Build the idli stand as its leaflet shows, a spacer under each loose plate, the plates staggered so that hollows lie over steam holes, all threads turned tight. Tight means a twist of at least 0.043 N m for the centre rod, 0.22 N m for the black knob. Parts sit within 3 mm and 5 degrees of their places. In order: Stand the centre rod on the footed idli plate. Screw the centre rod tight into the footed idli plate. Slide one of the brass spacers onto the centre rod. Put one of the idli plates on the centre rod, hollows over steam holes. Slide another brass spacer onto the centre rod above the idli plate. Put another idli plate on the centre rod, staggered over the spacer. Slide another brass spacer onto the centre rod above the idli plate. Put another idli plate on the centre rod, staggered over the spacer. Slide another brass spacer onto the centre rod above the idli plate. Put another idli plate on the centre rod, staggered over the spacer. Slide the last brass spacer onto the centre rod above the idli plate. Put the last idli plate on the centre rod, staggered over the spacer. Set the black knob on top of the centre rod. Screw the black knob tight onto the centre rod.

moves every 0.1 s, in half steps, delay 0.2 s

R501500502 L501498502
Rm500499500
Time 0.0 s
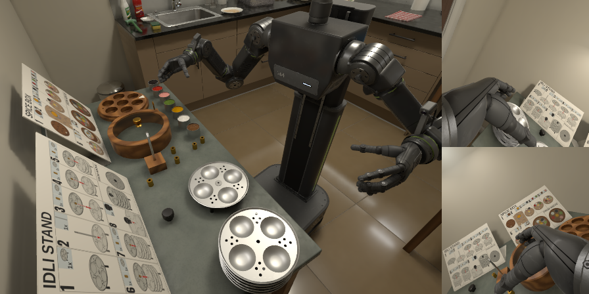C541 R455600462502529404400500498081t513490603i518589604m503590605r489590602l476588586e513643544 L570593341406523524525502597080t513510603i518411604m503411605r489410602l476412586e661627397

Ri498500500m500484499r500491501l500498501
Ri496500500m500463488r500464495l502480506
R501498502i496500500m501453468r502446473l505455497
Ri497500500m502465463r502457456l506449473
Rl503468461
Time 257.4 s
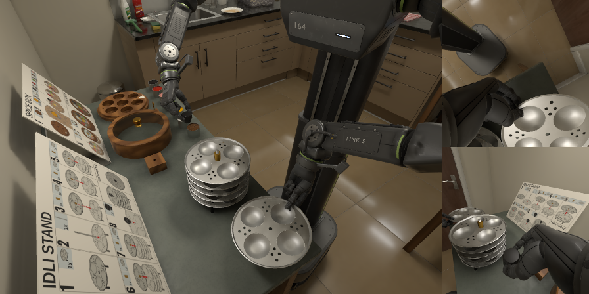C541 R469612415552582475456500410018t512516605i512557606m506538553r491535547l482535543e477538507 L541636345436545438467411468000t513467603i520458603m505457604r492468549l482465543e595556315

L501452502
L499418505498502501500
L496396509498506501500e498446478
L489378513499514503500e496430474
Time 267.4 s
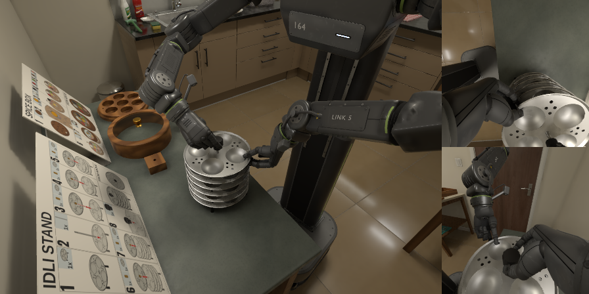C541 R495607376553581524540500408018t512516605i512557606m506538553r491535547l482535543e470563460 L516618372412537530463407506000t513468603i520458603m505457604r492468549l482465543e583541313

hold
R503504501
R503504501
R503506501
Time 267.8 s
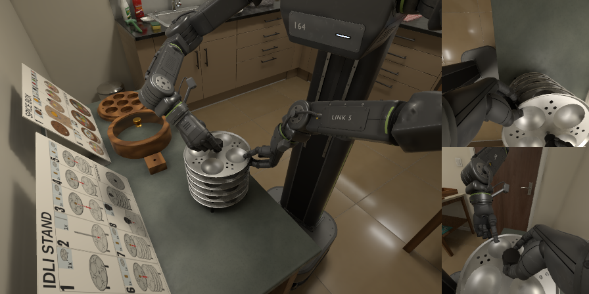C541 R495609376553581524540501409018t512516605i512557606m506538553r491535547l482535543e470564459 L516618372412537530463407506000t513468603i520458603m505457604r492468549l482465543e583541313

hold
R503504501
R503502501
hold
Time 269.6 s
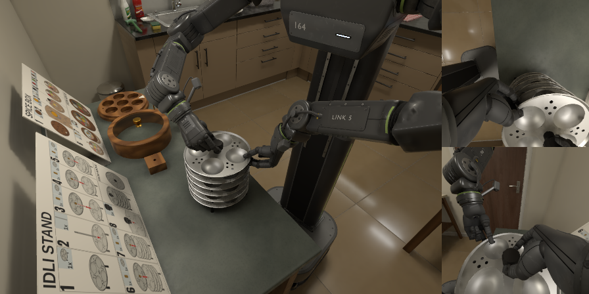C541 R494610376557581514522501402018t513516605i512556605m506538553r491536547l482535543e471564466 L516618372412537530463407506000t513468603i520458603m505457604r492468549l482465543e583541313

R501500506499550498500
R501500506499550498500
R501500506500550500500
R502500508500550500500
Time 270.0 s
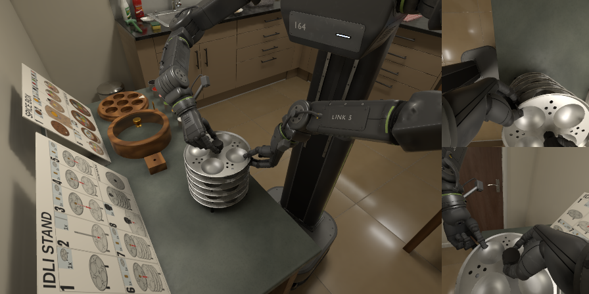C541 R494610377559581498495501400018t512517604i513557606m506538553r491536547l482535542e471562474 L516618372412537530463407506000t513468603i520458603m505457604r492468549l482465543e583541313

R504500507498550501500
R504500507497548499500
R504500507497548499500
R504500507500550500500
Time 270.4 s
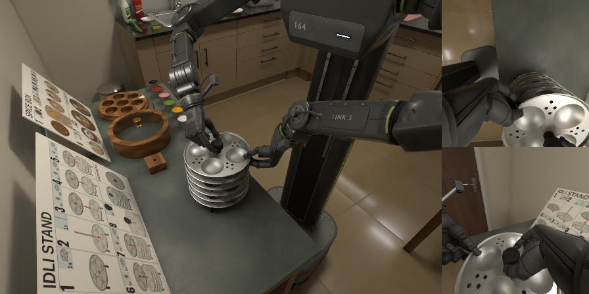C541 R494610377556581483468501405018t512517604i513557606m506538553r491536547l482535542e472561480 L516618372412537530463407506000t513468603i520458603m505457604r492468549l482465543e583541313

R504500507500550500500
R503500505500552500500t502511498
R503500505500552500500
R503500505500552500500
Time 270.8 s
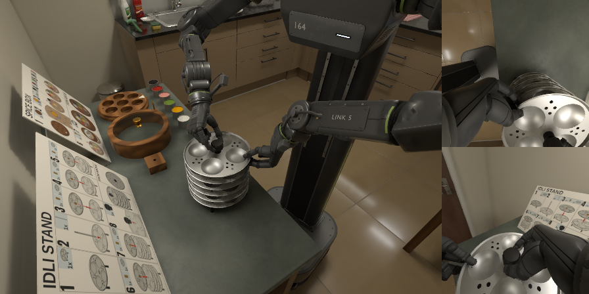C541 R494610377550581469445501416018t512518604i513558606m506538553r491536547l482535542e477566485 L516618372412537530463407506000t513468603i520458603m505457604r492468549l482465543e583541313

R504500507498552501500
R504500507498552501500e556552499
R506500506500552500500
R505500504500552500500
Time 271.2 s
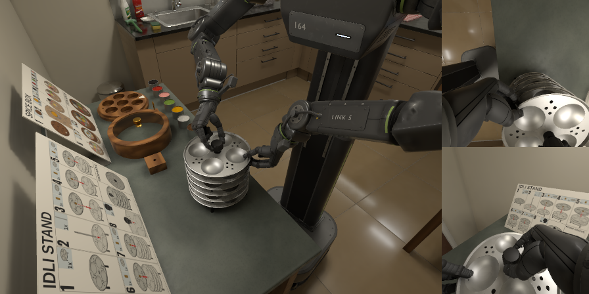C541 R494610378539581456425501434018t512517604i513558606m506538553r491536547l482535542e485574488 L516618372412537530463407506000t513468603i520458603m505457604r492468549l482465543e583541313

R505500504501552502500
R506500506501552502500
R506500506501550502500
R506500506500550500500
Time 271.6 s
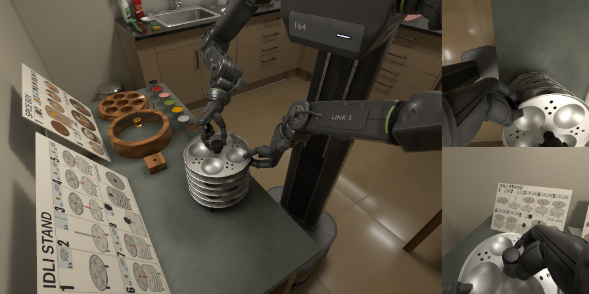C541 R494610378526581447409501458018t512517604i513558606m506538553r491536547l482535542e494582486 L516618372412537530463407506000t513468603i520458603m505457604r492468549l482465543e583541313

R505500504500544500500e569544468
R505498504500538500500e572540468
hold
R502500503500514500500
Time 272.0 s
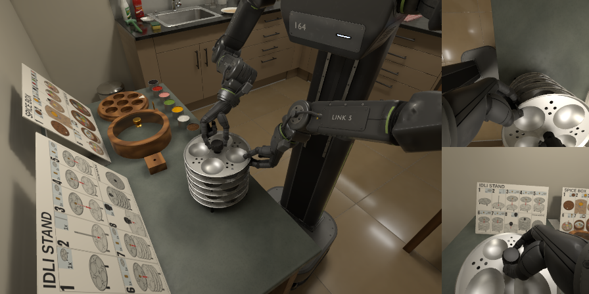C541 R495610378511581442402501483018t513517604i513557606m506538553r491536547l482535542e505590482 L516618372412537530463407506000t513468603i520458603m505457604r492468549l482465543e583541313

hold
hold
hold
Rt501509499i501490498
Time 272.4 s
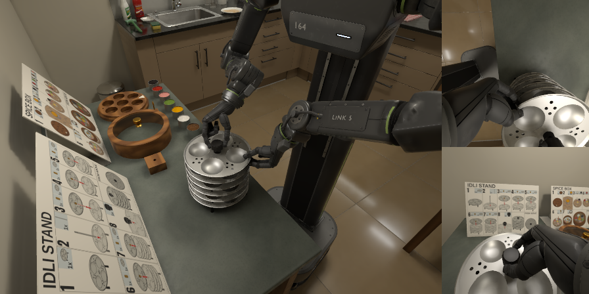C541 R495610378505581441400501493018t513517604i513557606m506538553r491536547l482535542e512593479 L516618372412537530463407506000t513468603i520459603m505457604r492468549l482465543e583541313

Rt500503499i500497499
Rt500499500i500501500
Rt500499500i500502500
Rt500499500i500502500
Rt500498500i500503500
Rt499495500i500507500m500500501r500499501l500499501
Rm500499505l501498502
Rt500498500m500500505r500498505l500499503
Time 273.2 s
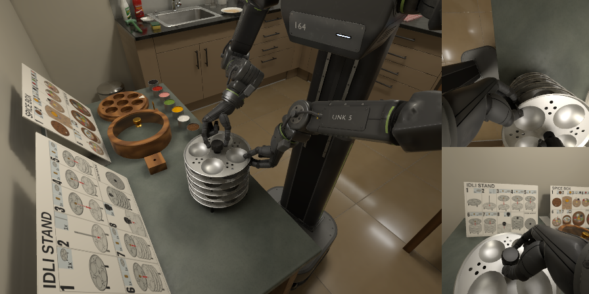C541 R495610378505581441400501494022t513514604i513560606m506538553r491536547l482535542e512593479 L516618372412537530463407506000t513468603i520458603m505457604r492468549l482465543e583541313

Rt500501500m500500505r500499504l500499503
R503498501500496500500m500500505l500499505
R503496501506472499500r500500502
R501494497513442499500t500501500
